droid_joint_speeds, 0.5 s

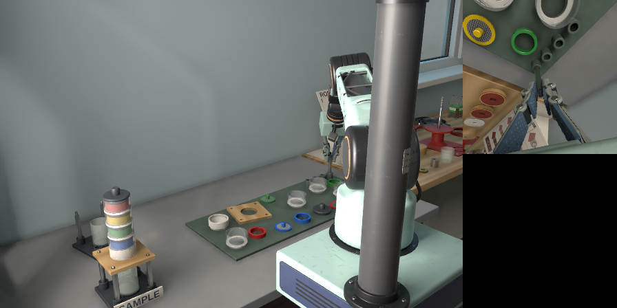R joints 41 73 -8 42 14 40 -12, 620 -552 872, 34 -27 -90, 62 79 0, 11. Torso joints 389. Base. Camera -412 620 1436, 76 -55 -34, -60 -80 -3

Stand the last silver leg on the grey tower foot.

[0.00, -0.08, -0.01, 0.03, -0.01, 0.05, 0.01, 0.94, 0.000, 0.000, 0.000, 0.000]
